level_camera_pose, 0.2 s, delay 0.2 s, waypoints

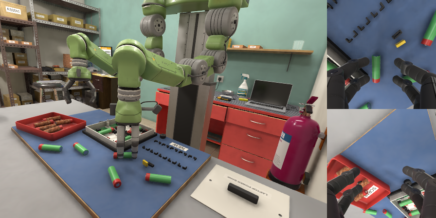R -359 210 735, 7 98 -21, 94 1 35, 77, tips 18 -46 146, 18 46 147, -18 46 147, -18 -46 147. L -82 258 437, 0 100 0, 17 0 -99, 44, tips 19 30 147, 18 -30 147, -18 -30 146, -18 30 146. Base. Camera 314, 2 28 96, 100 -9 0
R410552434507598479594501535077t500500500i500500500m500500500r500500500 L479564359500600500517500401044t500500500i500500500m500500500r500500500 B500500500

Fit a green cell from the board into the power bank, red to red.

R412552436502599486599500515077r500501500 L479570359500600500517500402045i500499500m500499500r500501500 B500500501
